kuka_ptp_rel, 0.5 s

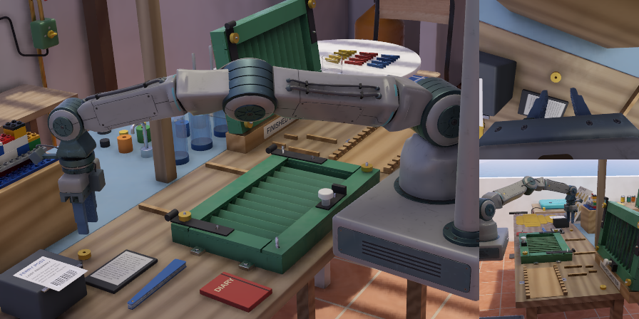R joints -53 72 -42 41 41 77 -2, 598 459 861, -1 -1 -100, 47 -88 0, 42. Torso joints 498. Base. Camera -571 1359 1608, 59 -70 -40, -78 -62 -6

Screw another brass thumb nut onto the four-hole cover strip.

PTP_REL {A1 2.45, A2 4.50, A3 1.94, A4 -7.38, A5 -1.16, A6 0.66, A7 -5.86}
